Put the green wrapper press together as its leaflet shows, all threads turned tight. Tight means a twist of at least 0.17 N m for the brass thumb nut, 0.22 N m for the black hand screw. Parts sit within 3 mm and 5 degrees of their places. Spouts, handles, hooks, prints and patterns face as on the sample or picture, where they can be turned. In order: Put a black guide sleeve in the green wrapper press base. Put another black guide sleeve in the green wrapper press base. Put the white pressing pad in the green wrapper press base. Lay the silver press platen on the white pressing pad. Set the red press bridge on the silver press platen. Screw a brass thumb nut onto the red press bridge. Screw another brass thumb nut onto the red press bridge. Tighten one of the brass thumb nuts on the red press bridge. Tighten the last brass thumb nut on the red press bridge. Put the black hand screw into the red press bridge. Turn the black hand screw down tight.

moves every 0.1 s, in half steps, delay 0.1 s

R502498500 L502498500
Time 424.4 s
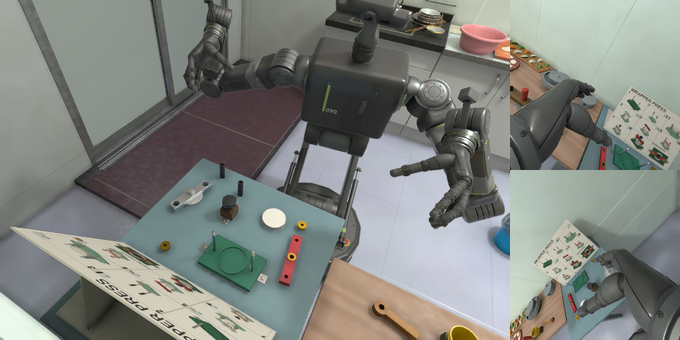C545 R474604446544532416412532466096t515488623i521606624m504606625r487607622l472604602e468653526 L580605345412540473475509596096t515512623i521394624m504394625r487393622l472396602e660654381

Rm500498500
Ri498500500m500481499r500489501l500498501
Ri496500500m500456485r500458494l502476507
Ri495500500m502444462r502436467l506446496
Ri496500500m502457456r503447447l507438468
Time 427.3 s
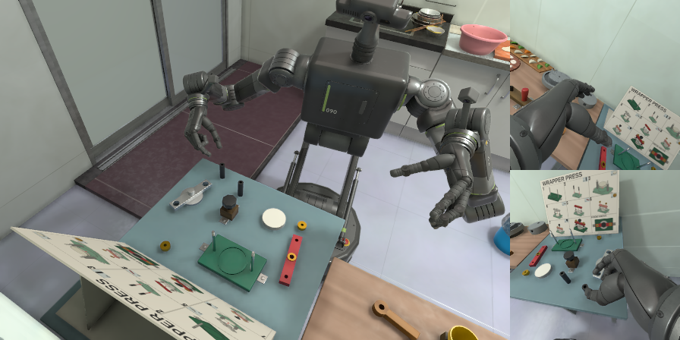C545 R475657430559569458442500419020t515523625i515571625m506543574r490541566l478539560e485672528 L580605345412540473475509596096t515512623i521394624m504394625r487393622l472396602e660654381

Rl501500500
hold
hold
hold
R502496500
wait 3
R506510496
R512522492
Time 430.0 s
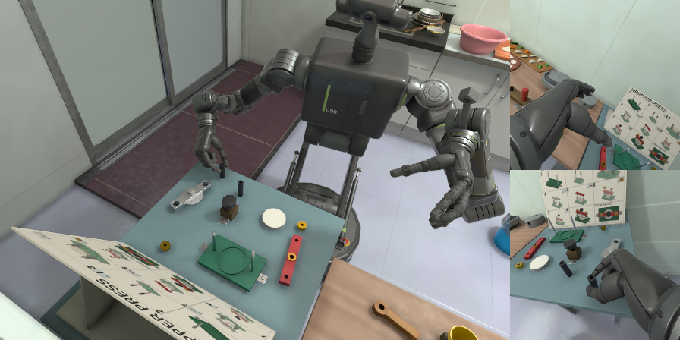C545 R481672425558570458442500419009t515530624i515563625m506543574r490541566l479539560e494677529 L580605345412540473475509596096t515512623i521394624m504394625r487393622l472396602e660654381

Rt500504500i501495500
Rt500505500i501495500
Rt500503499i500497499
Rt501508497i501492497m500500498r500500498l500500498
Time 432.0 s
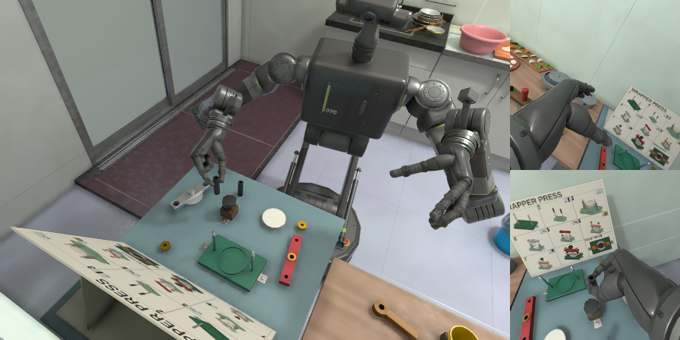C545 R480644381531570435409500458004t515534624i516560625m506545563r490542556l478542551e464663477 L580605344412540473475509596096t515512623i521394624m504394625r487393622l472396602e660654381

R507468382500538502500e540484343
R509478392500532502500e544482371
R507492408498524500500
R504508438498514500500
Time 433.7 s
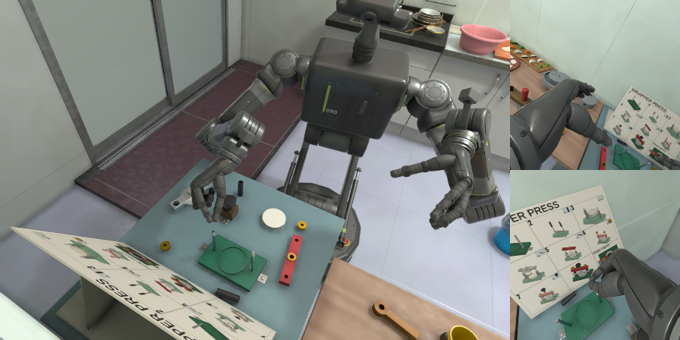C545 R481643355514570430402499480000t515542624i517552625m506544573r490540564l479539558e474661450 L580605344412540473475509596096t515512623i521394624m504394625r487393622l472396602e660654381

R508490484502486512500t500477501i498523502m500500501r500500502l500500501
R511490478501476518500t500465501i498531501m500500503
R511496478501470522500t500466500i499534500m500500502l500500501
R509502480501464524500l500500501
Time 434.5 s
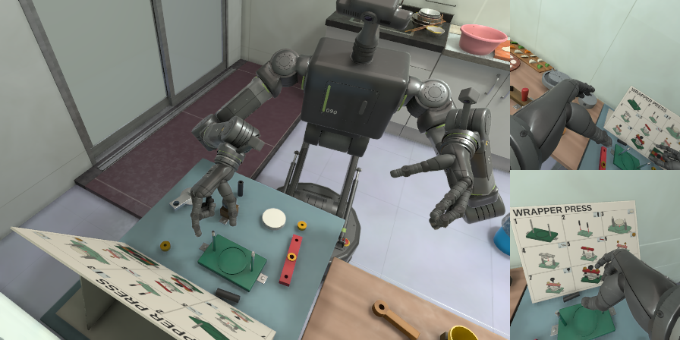C545 R484644348519575437417478448047t515505624i515589626m506544574r490540566l479539559e470658453 L580605344412540473475509596096t515512623i521394624m504394625r487393622l472396602e660654381

R508508484501464524500
R508510484501464526500
R508510486501464526500
R508510486503464526500
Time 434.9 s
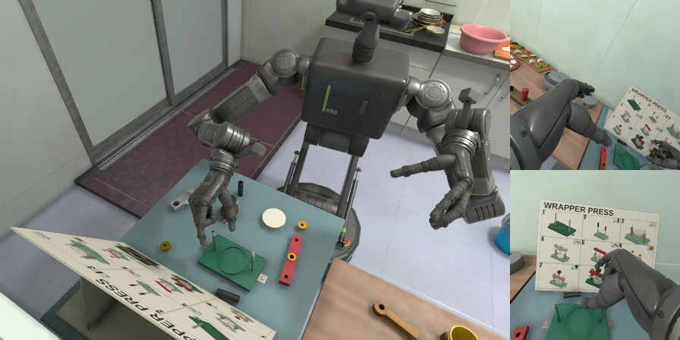C545 R486646346521579442433468433047t515505625i515589626m506544574r490540566l479539559e467655455 L580605344412540473475509596096t515512623i521394624m504394625r487393622l472396602e660654381

R508510486501464524500
R508512486501464524500
R506512486501466524500
R508512486501464524500
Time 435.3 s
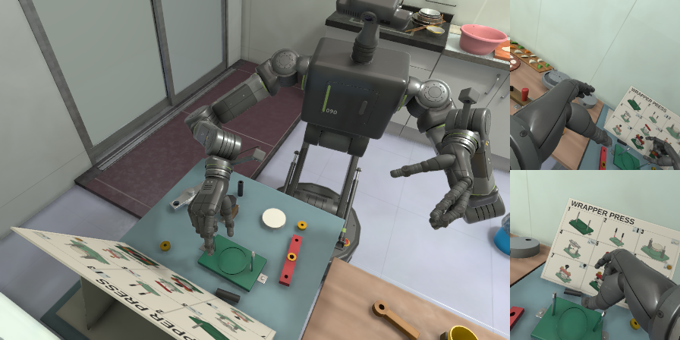C545 R487649343520583448457460419047t515505625i515589626m506544574r490540566l479539559e465652456 L580605344412540473475509596096t515512623i521394624m504394625r487393622l472396602e660654381

R508512488503464524500
R508512488501464524500
R508512488501464526500
R508514488501466524500
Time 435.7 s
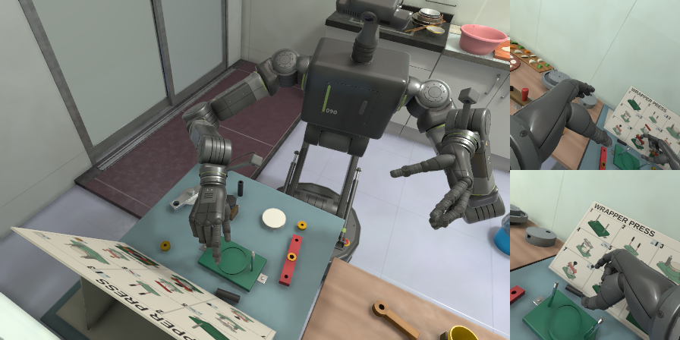C545 R488652340518588455487457411047t515505625i515589626m506544574r490540566l479539559e463647455 L580605344412540473475509596096t515512623i521394624m504394625r487393622l472396602e660654381

R508512488501464526500
R508514488503464524500
R508514488501464526500
R508514488501464526500
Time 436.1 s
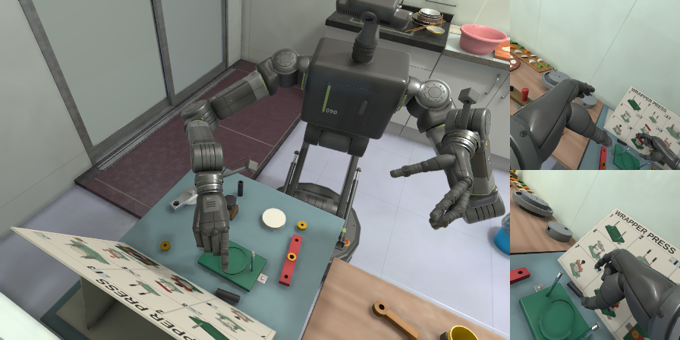C545 R489655338514590459511458410047t515505625i515589626m506544574r490540566l479539559e463645452 L580605344412540473475509596096t515512623i521394624m504394625r487393622l472396602e660654381

R508514488501464526500
R508514488503464526500
R508514490503464524500
R508516490501464524500
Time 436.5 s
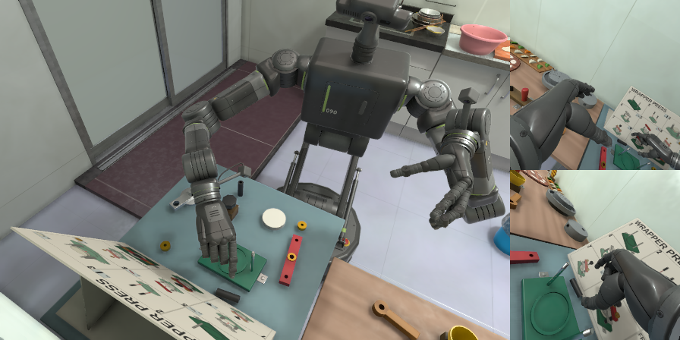C545 R490658336507593463538463415047t515505625i515589626m506544574r490540566l479539559e465643447 L580605344412540473475509596096t515512623i521394624m504394625r487393622l472396602e660654381

R508516490501464524500
R506516490501464526500
R506516490501464526500
R506516492501464526500
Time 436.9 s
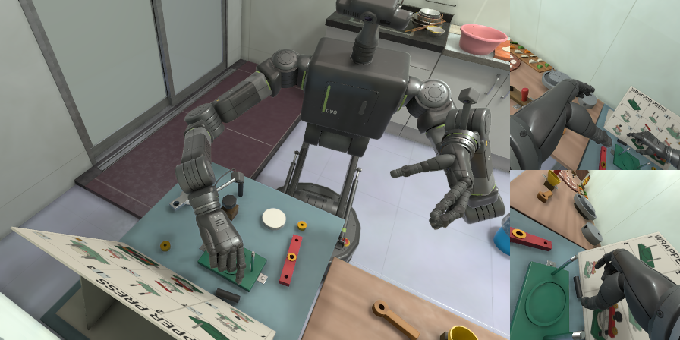C545 R492662333501594466562472426047t515505625i515589626m506544574r490540566l479539559e469641441 L580605344412540473475509596096t515512623i521394624m504394625r487393622l472396602e660654381

R506516492503464526500
R506514492503464526500
R506516492501466526500
R506520492501466524500
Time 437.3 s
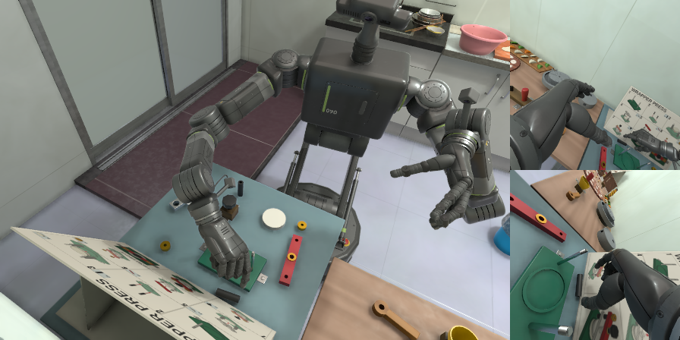C545 R492665332493594467581485443047t515505625i515589626m506544574r490540566l479539559e473638434 L580605344412540473475509596096t515512623i521394624m504394625r487393622l472396602e660654381

R506522492501468522500
R504522492502476516500
R502520496502486510500
R500512500500494506500
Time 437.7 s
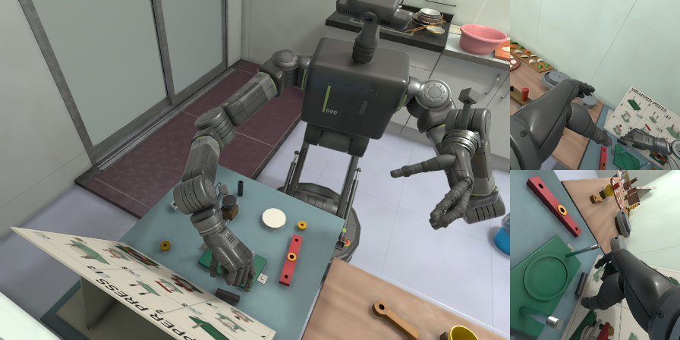C545 R493670329487593465592499462047t515505625i515589626m506544574r490540566l479539559e479636428 L580605344412540473475509596096t515512623i521394624m504394625r487393622l472396602e660654381

R502504502500498502500
hold
R500498502
hold
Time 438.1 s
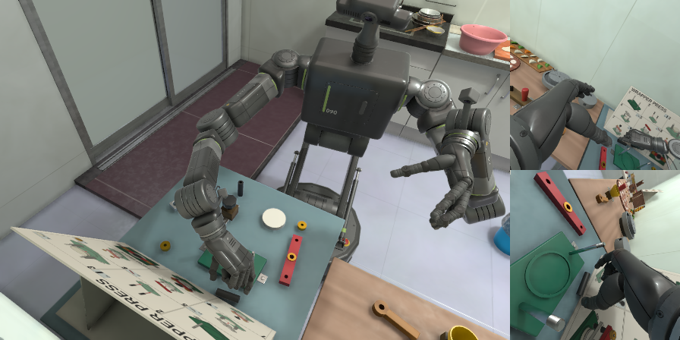C545 R493671329486593465593500463047t515505625i515589626m506544574r490540566l479539559e479636428 L580605344412540473475509596096t515512623i521394624m504394625r487393622l472396602e660654381

hold
R500506498
R498522492
R496536488
R494538488
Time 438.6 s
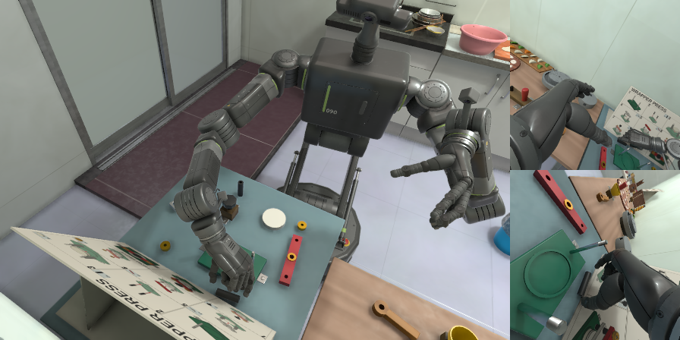C545 R493674328486593465593500463047t515505625i515589626m506544574r490540566l479539559e480636427 L580605344412540473475509596096t515512623i521394624m504394625r487393622l472396602e660654381

R496530490
R496522492
R498512496
hold
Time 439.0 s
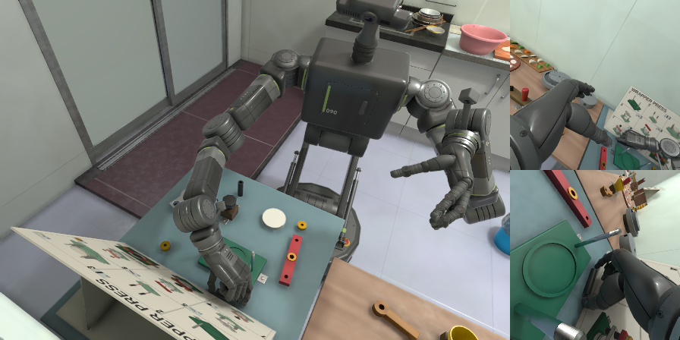C545 R492680326486593466593500463047t515505625i515589626m506544574r490540566l479539559e484637425 L580605344412540473475509596096t515512623i521394624m504394625r487393622l472396602e660654381

Rt500501500
R500502502t500507500i500494500m500500499r500500499l500501499
Rt500513500i500488500m500500497r500500497l501500497
R500502502500498500500t500515500i501486500
R498502504500492500500t501515499i501486499m500500497r500500497l501501497
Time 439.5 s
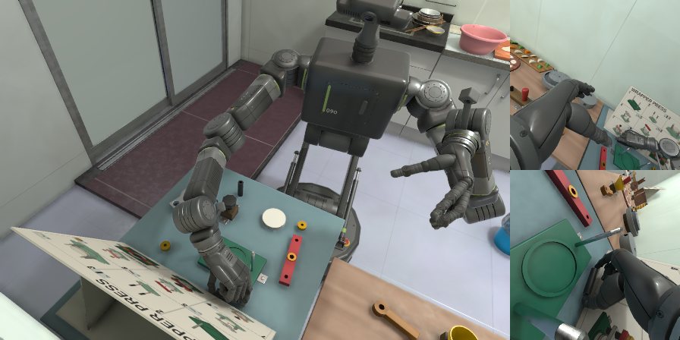C545 R492680326486593465593500463038t515511625i515583626m506544572r490540564l479539557e485637424 L580605344412540473475509596096t515512623i521394624m504394625r487393622l472396602e660654381

R498504508500486500500t501514498i501486498m500500497r500500497l501500498
R498504506500488500500t501514498i501486498m500500497l500500498
Rt501514498i501485498m500500497r500500497l500500498
Rm500500497l500500498
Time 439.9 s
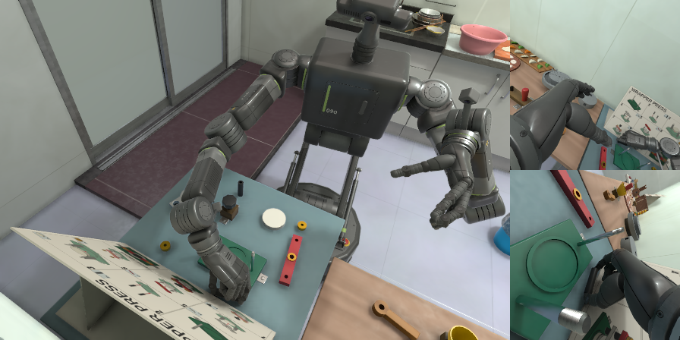C545 R492680326488593464595500469034t515514624i514581625m506544569r491540561l479539555e486636423 L580605344412540473475509596096t515512623i521394624m504394625r487393622l472396602e660654381

Rm500500497r500501497l500501498
hold
Rm500500497l500501498
Rr499501499
hold
Rm500501499r499501499l500501499
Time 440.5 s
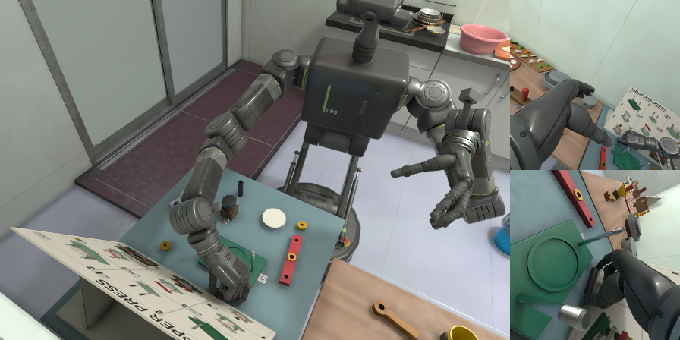C545 R492680326488593464595500469034t515514624i514581625m506544564r490541557l479541551e486636423 L580605344412540473475509596096t515512623i521394624m504394625r487393622l472396602e660654381

R500502504
R500496506
R502488508i502486498r500502499
R502474510
R504464510e486486506
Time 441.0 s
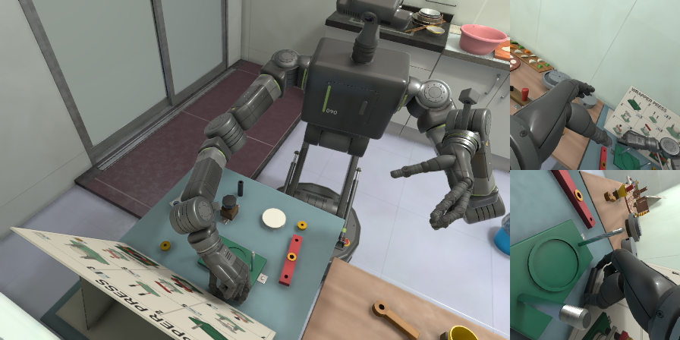C545 R492679327488593465595500469034t515514624i515581625m506545563r490543556l478542551e484637424 L580605344412540473475509596096t515512623i521394624m504394625r487393622l472396602e660654381

R504466508
R502476508
R502486504
hold
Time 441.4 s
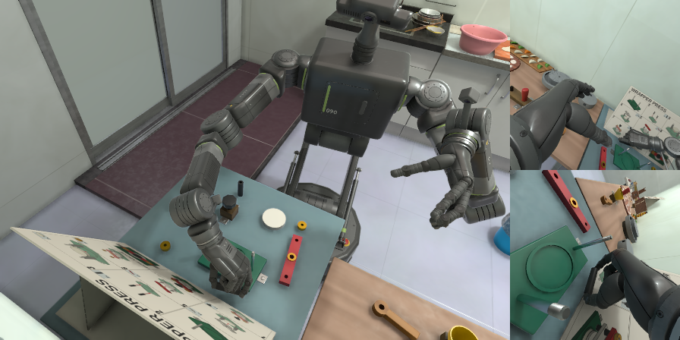C545 R492674328488593464595500469034t515514624i515581625m506545563r490543556l478542551e482635425 L580605344412540473475509596096t515512623i521394624m504394625r487393622l472396602e660654381

hold
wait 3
R500498504
R500498506
hold
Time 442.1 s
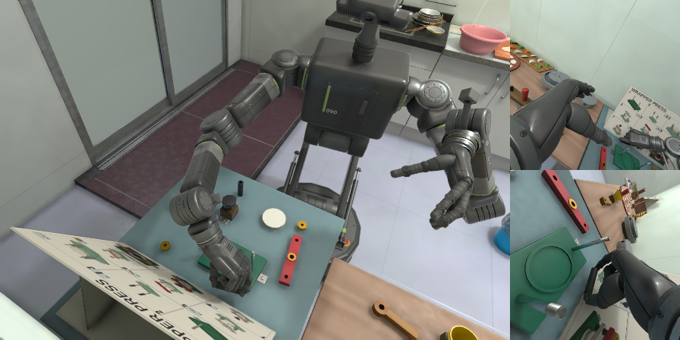C545 R492674328489593464595500469034t515514624i515581625m506545563r490543556l478542551e482635425 L580605344412540473475509596096t515512623i521394624m504394625r487393622l472396602e660654381

R500498504
hold
hold
R494482508
R484464516
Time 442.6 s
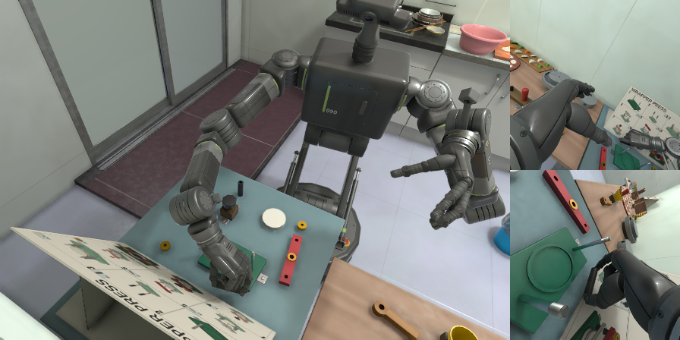C545 R492673328489593464595500469034t515514624i515581625m506545563r490543556l478542551e482635426 L580605344412540473475509596096t515512623i521394624m504394625r487393622l472396602e660654381

R465438529
R453426545
R440420562
R436428574
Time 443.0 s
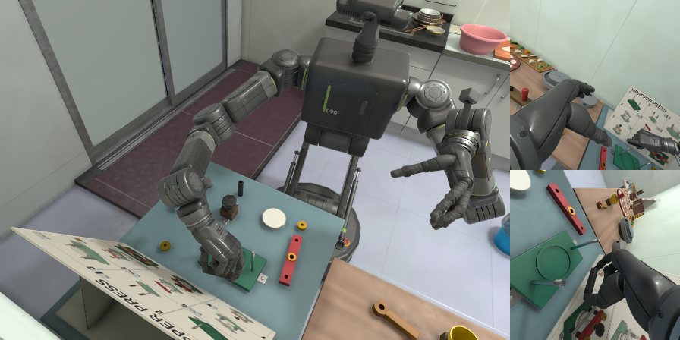C545 R484661335488593464595500469034t515514624i515581625m506545563r490543556l478542551e474631431 L580605344412540473475509596096t515512623i521394624m504394625r487393622l472396602e660654381

R430442584e440484564
R427456588e442490570
R425474594e444498578
R427492598
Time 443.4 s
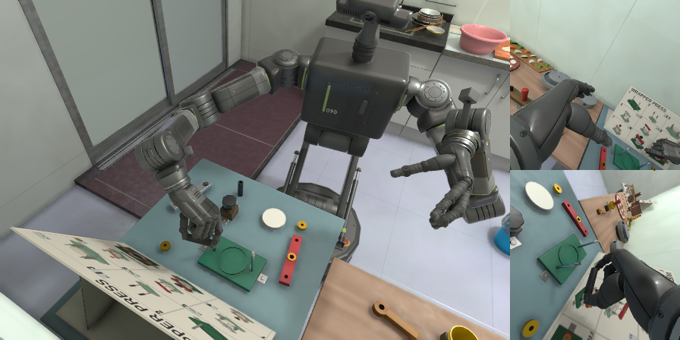C545 R471652351488593464595500469034t515514624i515581625m506545563r490543556l478542551e463630445 L580605344412540473475509596096t515512623i521394624m504394625r487393622l472396602e660654381

R431516596
R435536592
R446562578
R456582565
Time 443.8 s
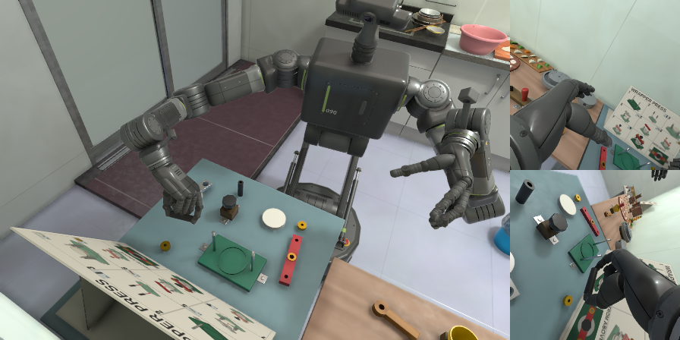C545 R458658368488593464595500469034t515514624i515581625m506545563r490543556l478542551e456634461 L580605344412540473475509596096t515512623i521394624m504394625r487393622l472396602e660654381

R471592543
R483588528
R494572514e501520518
R498550506
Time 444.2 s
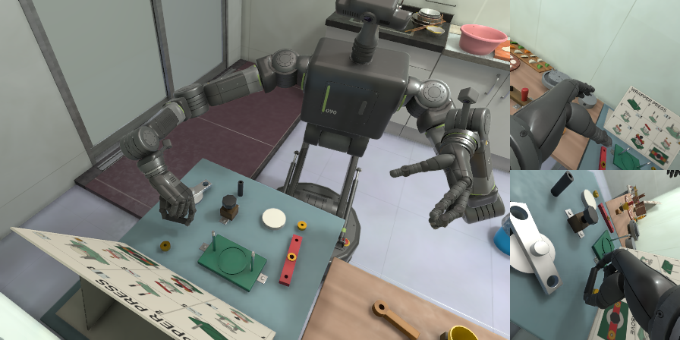C545 R454675374489593464595500469034t515514624i515581625m506545563r490543556l478542551e455640469 L580605344412540473475509596096t515512623i521394624m504394625r487393622l472396602e660654381

R500530502
R502518502
R502508502
hold
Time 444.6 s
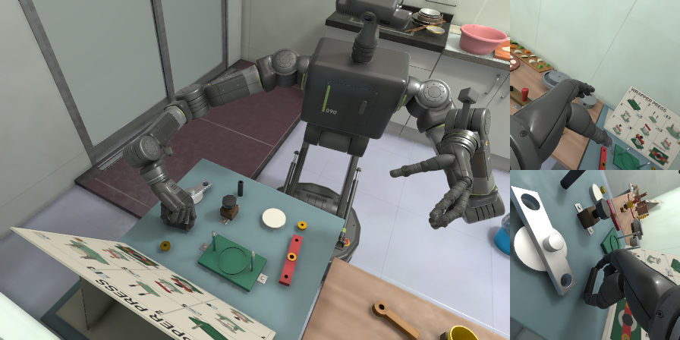C545 R454680375489593464595500469034t515514624i515581625m506545563r490543556l478542551e455641469 L580605344412540473475509596096t515512623i521394624m504394625r487393622l472396602e660654381

hold
R502500500t501507500i501493500
Rt501500500i500499500
Rt500499500i500501500
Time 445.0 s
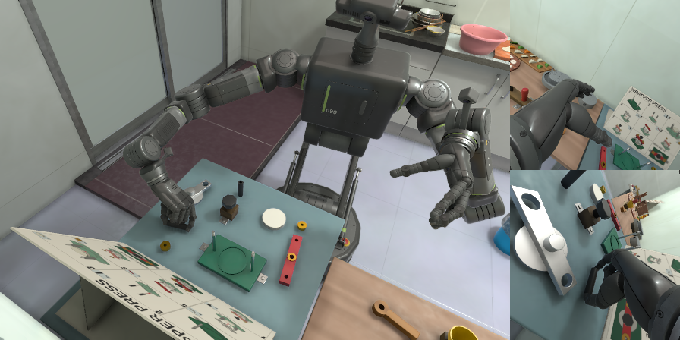C545 R454680375489593464595500469035t514514624i515581625m506545563r490543556l478542551e455641469 L580605344412540473475509596096t515512623i521394624m504394625r487393622l472396602e660654381

Rt500498500i500502500
Rt500498500i500502500
Rt500497500i500503500
Rt501493500i500506500m500499504r500498504l500499503
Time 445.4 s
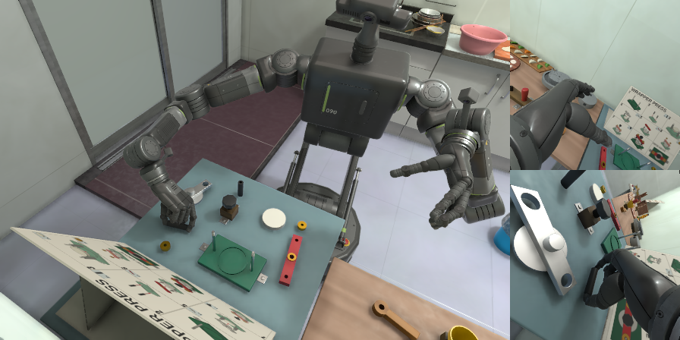C545 R454680374489593464595500469038t514511624i515583625m506545563r490543556l478542551e455641469 L580605344412540473475509596096t515512623i521394624m504394625r487393622l472396602e660654381

Rt501493500i500506500m500500506r500499503
Rt502493500i501506500m500500506r500498507l501498506
Rm500500506r500500504l500499503
Rt502497500m500499505r500500504
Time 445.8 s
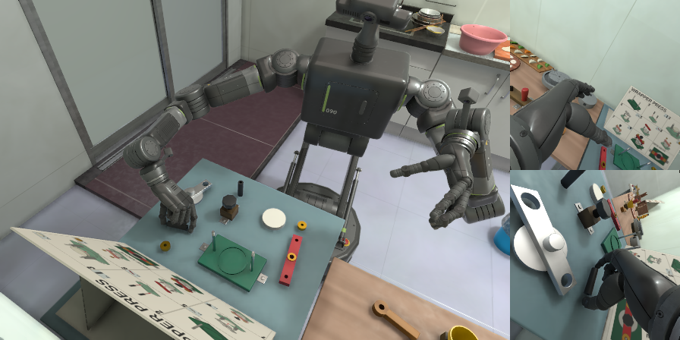C545 R454680374489593464595500469048t514505624i515590625m506544570r490541562l479539556e455641469 L580605344412540473475509596096t515512623i521394624m504394625r487393622l472396602e660654381

Rm500499504r500500502l500500502
Rt501503500i500497500r500499503l501500504
Rt500509500i500490500m500500499r500499501l501500502
R502490502t501515500i501485500m500500497r500500497l501501498
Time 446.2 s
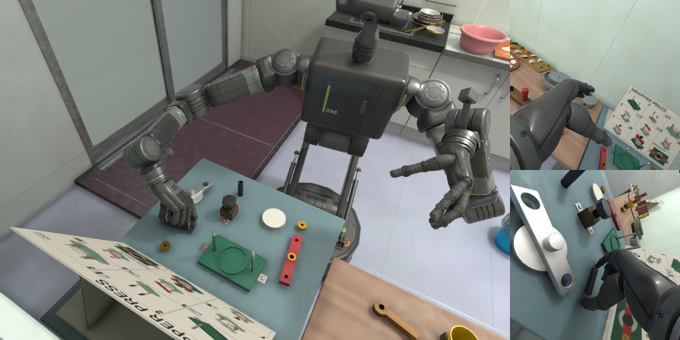C545 R454680374489593464595500469046t515505624i515588625m506543573r490541565l479539559e455641469 L580605344412540473475509596096t515512623i521394624m504394625r487393622l472396602e660654381

R502474502t501516500i501485500r500500497l501500497
R502464500500508502500m500500497r500500497
R506464500498522504500t500501500i500499500m500500497r500500497l500500498
R512476500496534506500t500499500i500501500m500500497r500501498
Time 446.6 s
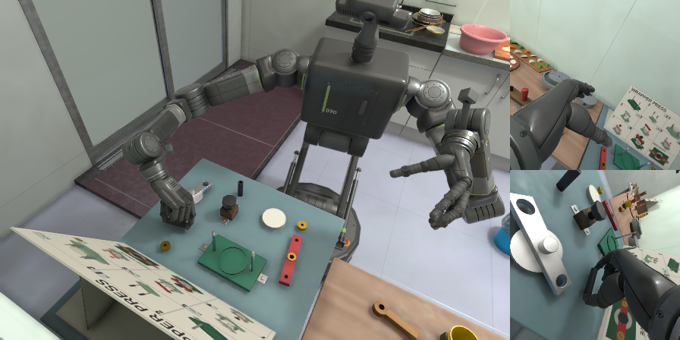C545 R454676374487593465594501467035t515513625i515581626m506544570r490541562l479540556e455640469 L580605344412540473475509596096t515512623i521394624m504394625r487393622l472396602e660654381

R514484500494540508500m500500501r500500501l500500501
R514486498494542510500r500500503
R514488498494544510500i500499500m500500504l500499503
R516490496494544508500r500500502
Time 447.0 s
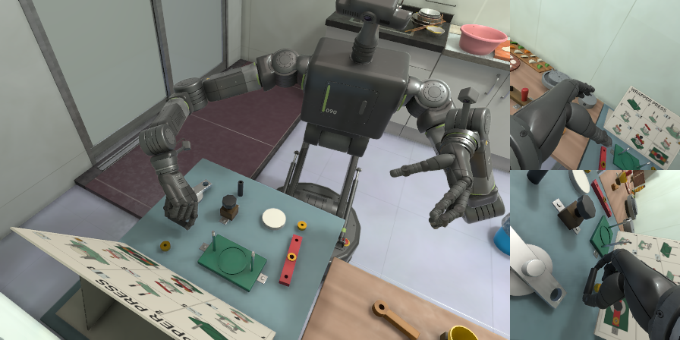C545 R455673374471590468581504441037t515511625i515582626m506544570r490541563l479539557e453638478 L580605344412540473475509596096t515512623i521394624m504394625r487393622l472396602e660654381

R516490496494544508500r500500502
R514490496494544508500m500500501
R514490496496544508500
R514490496496546508500l500500501
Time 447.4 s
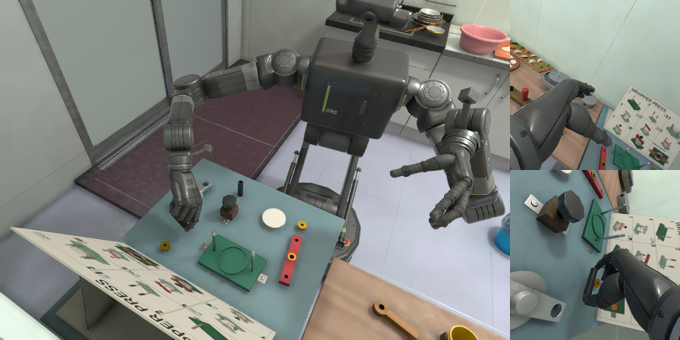C545 R457672374460588473563505423037t515511625i515582626m506543572r490541564l478539558e452637480 L580605344412540473475509596096t515512623i521394624m504394625r487393622l472396602e660654381

R516492496496544510500
R514492496494544510500t499501500
R514490496494544510500
R514490496494546508500e511512462
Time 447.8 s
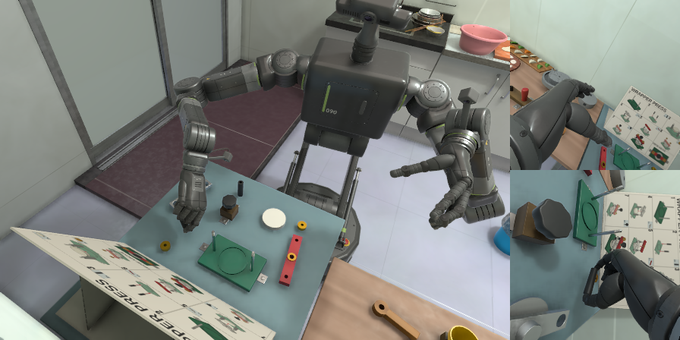C545 R459670373448584485535506407037t515511625i515582626m506543572r490541565l478539559e453639476 L580605344412540473475509596096t515512623i521394624m504394625r487393622l472396602e660654381

R514492494496546510500
R514492494496546510500
R514494494494544510500
R514494496494544510500
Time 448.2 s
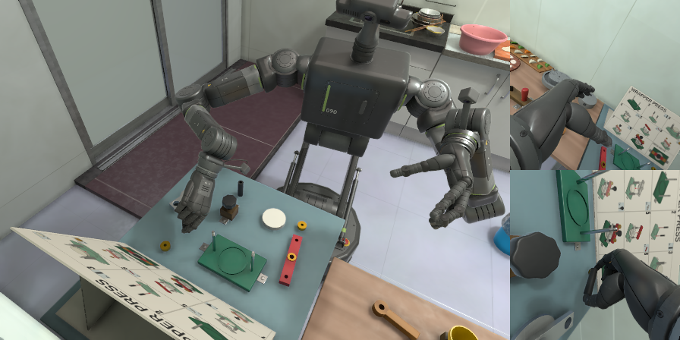C545 R461669373441581498510504401037t514511625i515582626m506543572r490541565l478539559e455641469 L580605344412540473475509596096t515512623i521394624m504394625r487393622l472396602e660654381

R514494496496544510500t501501500
R512494494496540508500
R512498496498530506500
R508500498498518504500
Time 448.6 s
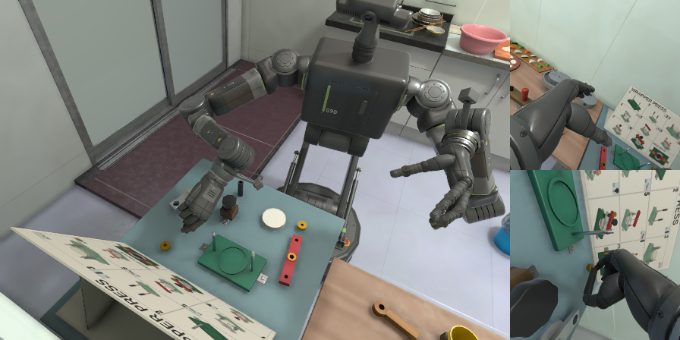C545 R463669372438578511483501401037t515511625i515582626m506543572r490541565l478539559e460645459 L580605344412540473475509596096t515512623i521394624m504394625r487393622l472396602e660654381

hold
hold
hold
R500510500498500496500
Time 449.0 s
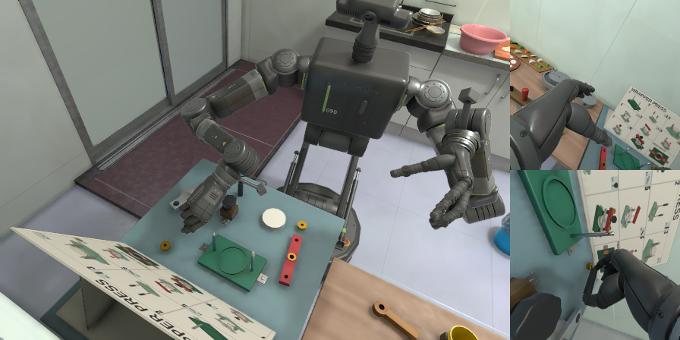C545 R464669372438577514477500403037t515511625i515582626m506543572r490541565l478539559e462646456 L580605344412540473475509596096t515512623i521394624m504394625r487393622l472396602e660654381

R498520500498500492500
R496534500496500486500
R494538500495500482500
R496536500494500484500
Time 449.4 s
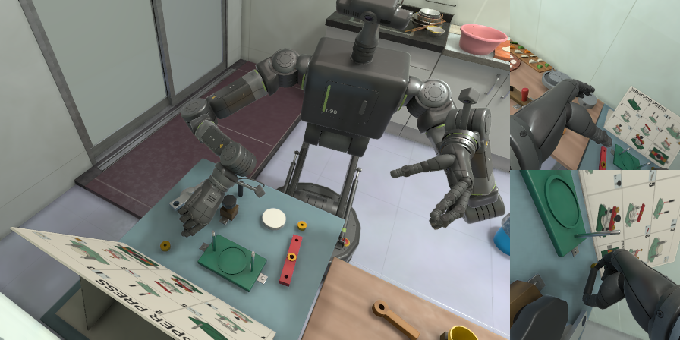C545 R463674371443581513477500403037t515511625i515582626m506543572r490541565l478539559e462647458 L580605344412540473475509596096t515512623i521394624m504394625r487393622l472396602e660654381

R498526500494500490500
R500518500t499501500
R500512502
R500506502
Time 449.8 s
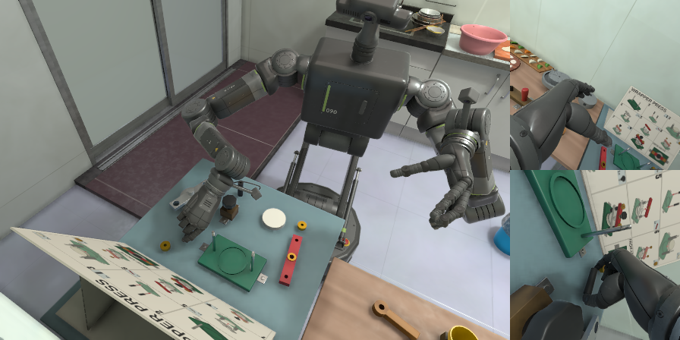C545 R463679371448585511477498403037t515512625i515582626m506543572r490541565l478539559e462650461 L580605344412540473475509596096t515512623i521394624m504394625r487393622l472396602e660654381

Re498494498
hold
hold
Rt501501500
